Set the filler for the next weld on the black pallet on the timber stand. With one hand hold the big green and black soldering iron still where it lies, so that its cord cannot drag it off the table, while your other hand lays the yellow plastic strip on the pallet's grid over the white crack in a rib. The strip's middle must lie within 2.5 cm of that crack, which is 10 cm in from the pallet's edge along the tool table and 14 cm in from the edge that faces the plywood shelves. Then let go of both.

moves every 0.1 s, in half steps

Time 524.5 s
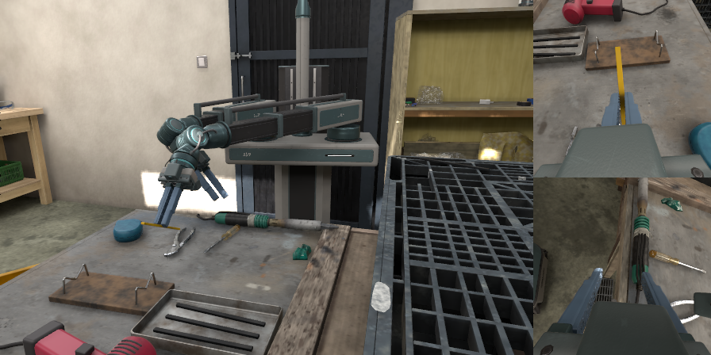C516 R464592511560571464471477407056e439547556 L440586451483562423403500522007e467547519

R521498468 L589470463487482504500
R523498468 L594478468490480502500
R523500466500500502500 L595482472492478499500
R523500468500502502500 L591486475494480499500
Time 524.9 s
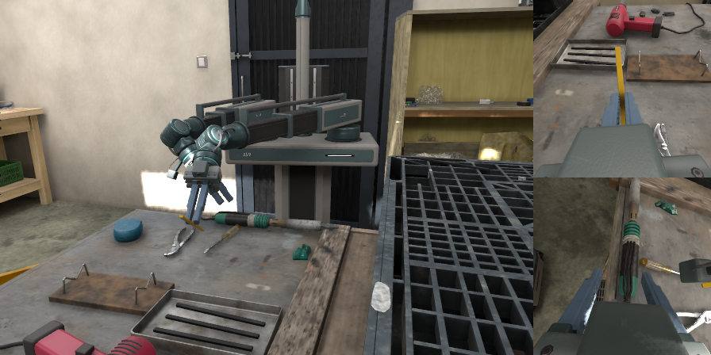C516 R469592503559572464471478407056e443547549 L461581443494555417400500507007e479547516

R519500470500502502500 L582490480496482501500
R516500477501500504500 L567492487498486500500
R512500484 L543494493498490500500
R507498493 L526494496
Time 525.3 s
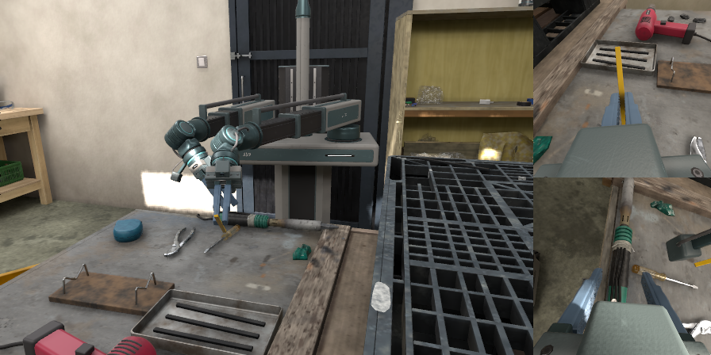C516 R472593498558573464471478407056e446547544 L475580440502553415400500497007e487547514

R504498497 L510496500500496500500
L502496502
hold
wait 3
R501496504
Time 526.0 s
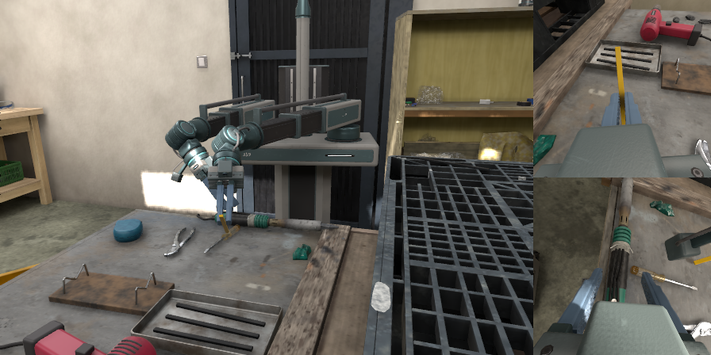C516 R472593497558573464471478407056e446547543 L476580440504553415400500495007e487547514

hold
hold
R502496502
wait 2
R500506500501502506500
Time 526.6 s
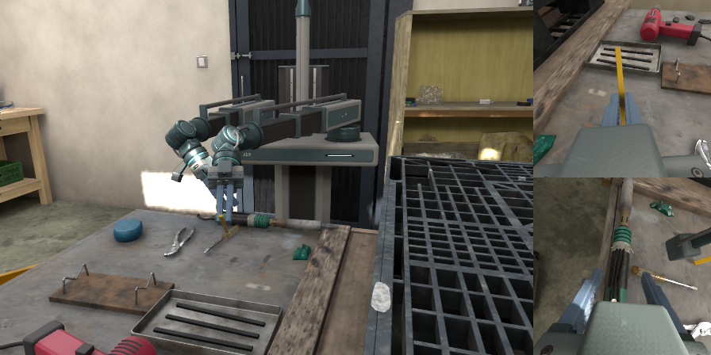C516 R472593497557574464471477407056e446547543 L476580440504553415400500495007e487547514

R500516500504504513500
R500526500508506521500
R500532502509508527471
R500526502506506525500
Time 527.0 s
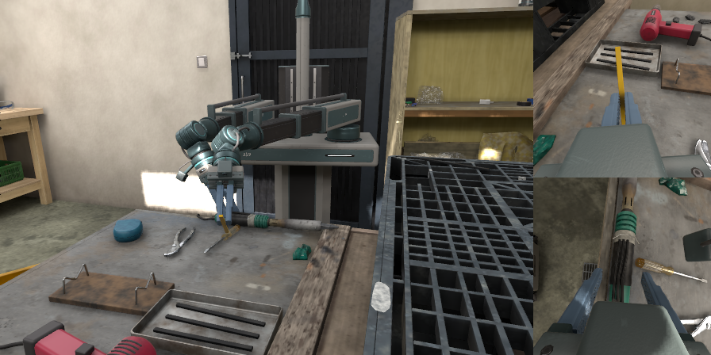C516 R472600497543584466470477407056e453547543 L476580440504553415400500495007e487547514

R500518502505504519500
R500510500504502512500
hold
hold
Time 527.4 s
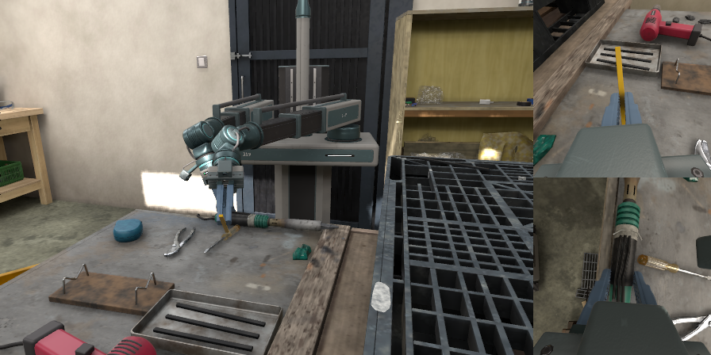C516 R472602497536587467470477407031e457547542 L476580440504553415400500495007e487547514

L512490500498498498500
L526484500494494499500
R503496504500500500495 L546476498490486500500
L565468499486480498500
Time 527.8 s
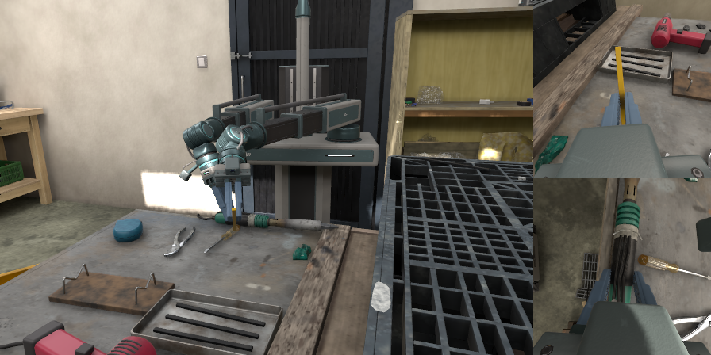C516 R472602497536587467470477407031e457547542 L482578439509549413401500490007e490547515

L584460502481474497500
L597454508479470495500
L606452515479468493500
L611452522479466493500
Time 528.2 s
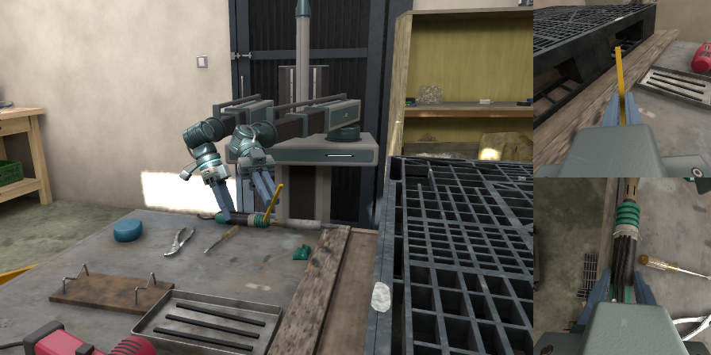C516 R472602497536587467470477407031e457547542 L505568441533533412406500466007e496547518

L612452530481464493500
L610454536482464491500
L609456545484464490500
L610458551486464490500
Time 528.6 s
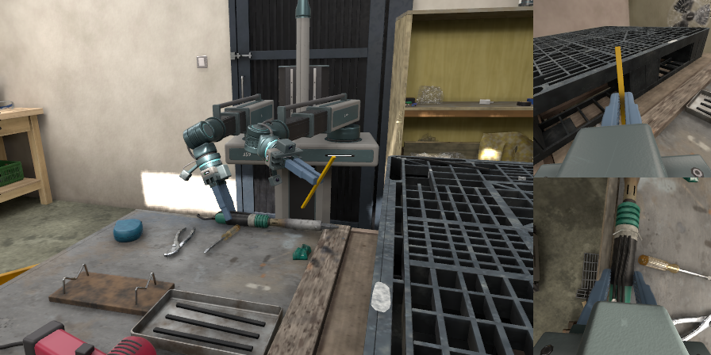C516 R472602497536587467470477407031e457547542 L529559450557519420419500442007e505547522

L607462557488464490500
L604464562488464490500
L599468569490462491500
L595472573492462491500
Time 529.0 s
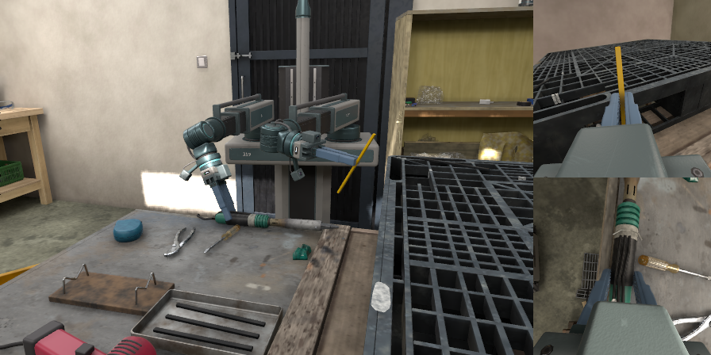C516 R472602497536587467470477407031e457547542 L552553464578509438438500422007e513547525

L590474576494462491500
L582478578495464493500
L566484570497468494500
L555488560497472496500
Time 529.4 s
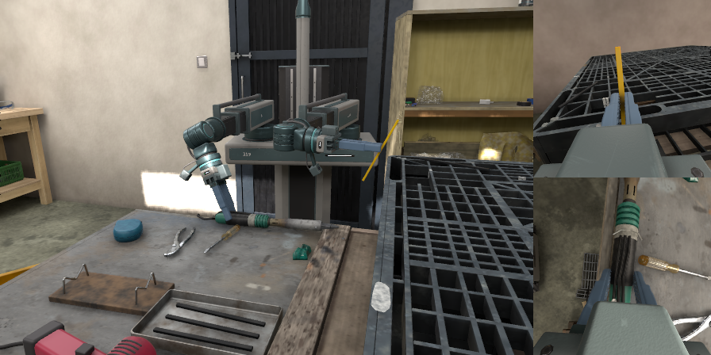C516 R472602497536587467470477407031e457547542 L568549480592503460460500408007e521547528

L538492544500480498500
L523494529500488498500
L511494514
L503496506500498500500
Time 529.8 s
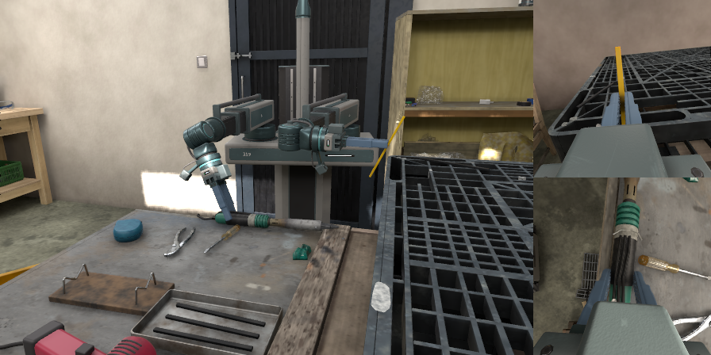C516 R472602497536587467470477407031e457547542 L572548485594502467467500406007e523547529

hold
hold
hold
L510498498
L518500497
